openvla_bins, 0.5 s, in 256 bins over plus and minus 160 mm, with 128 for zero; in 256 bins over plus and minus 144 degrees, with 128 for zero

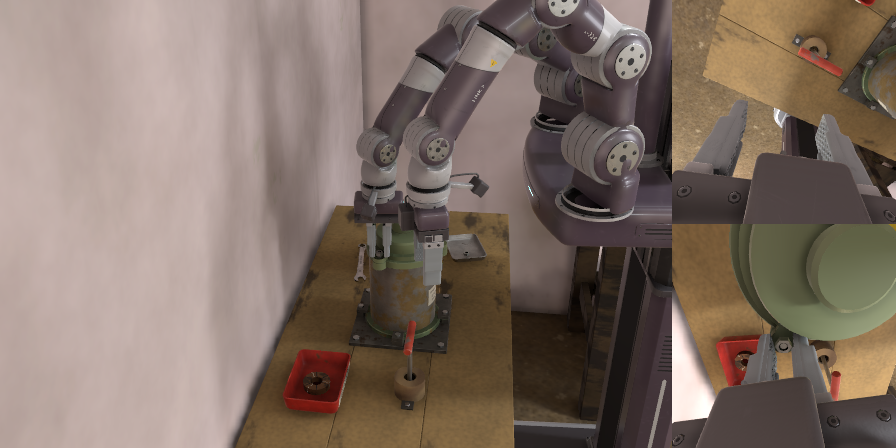R 89 51 1468, 4 87 49, 100 0 -9, 18. L 153 69 1209, 5 87 48, -9 -48 87, 66. Base. Camera 1728, -5 -87 -48

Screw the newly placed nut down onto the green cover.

128 128 128 125 81 102 50 128 128 128 128 128 128 179 128 128 128
